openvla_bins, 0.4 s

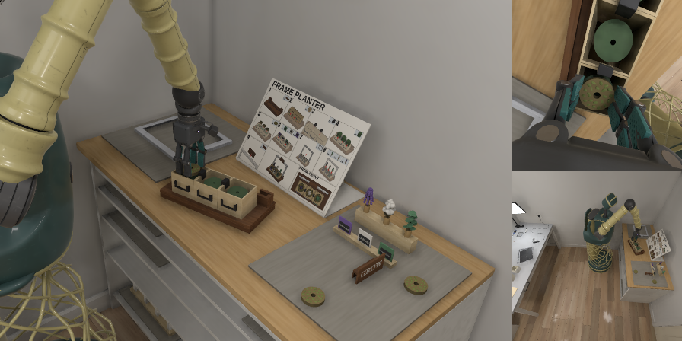R -192 -17 1531, -4 85 53, -52 44 -74, 54. Base. Camera 915, 4 -85 -53

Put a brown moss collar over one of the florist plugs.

128 128 128 128 128 128 161 128 128 128
